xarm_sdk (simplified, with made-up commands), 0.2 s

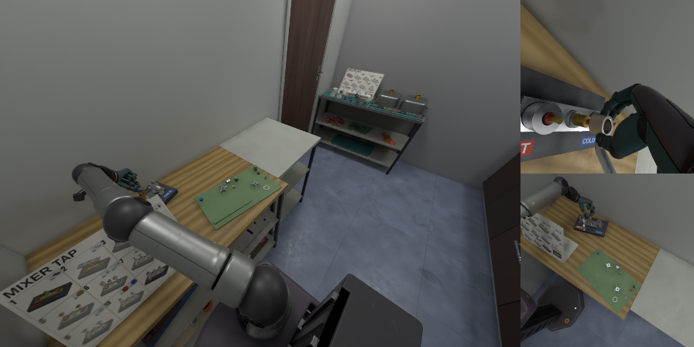R 795 21 135, -21 -44 -88, 97 -20 -13, 25, tips 14 27 124, 23 68 125, 6 68 125, -10 43 56, -22 42 51. Base. Camera -2 91 756, 46 -56 -68, -77 -64 0
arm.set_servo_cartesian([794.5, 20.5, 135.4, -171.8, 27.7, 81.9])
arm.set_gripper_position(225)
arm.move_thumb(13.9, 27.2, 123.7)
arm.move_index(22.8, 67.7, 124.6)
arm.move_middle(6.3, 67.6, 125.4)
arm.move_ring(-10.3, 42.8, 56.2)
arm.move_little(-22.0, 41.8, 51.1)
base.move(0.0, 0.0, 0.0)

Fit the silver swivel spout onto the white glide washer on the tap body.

arm.set_servo_cartesian([795.4, 24.7, 135.6, -171.7, 27.6, 81.3])
arm.set_gripper_position(92)
arm.move_thumb(16.6, 65.2, 105.8)
arm.move_index(20.7, 48.7, 118.6)
arm.move_middle(5.0, 47.3, 116.2)
arm.move_ring(-10.6, 42.3, 55.9)
arm.move_little(-21.6, 41.8, 51.0)
base.move(0.0, 0.1, 0.0)
